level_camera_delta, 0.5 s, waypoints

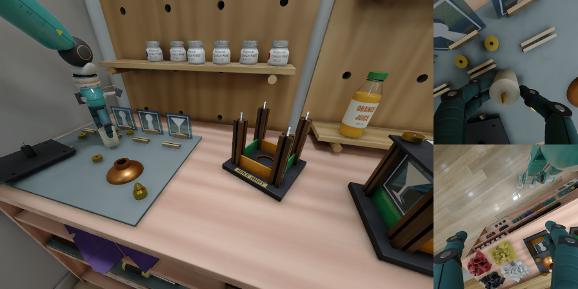R 345 -70 -206, 0 100 0, -71 0 71, 126, tips 0 -75 146, 12 74 147, -12 74 147. L -380 250 495, -3 100 3, 69 4 -72, 41, tips 0 29 145, 12 -29 146, -12 -29 147. Base. Head 45 32. Camera 317, 0 53 85, 100 0 0

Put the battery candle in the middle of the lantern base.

R500500500 L504487499500500500485t500487496i500511498m500511497 B500500500 E499500
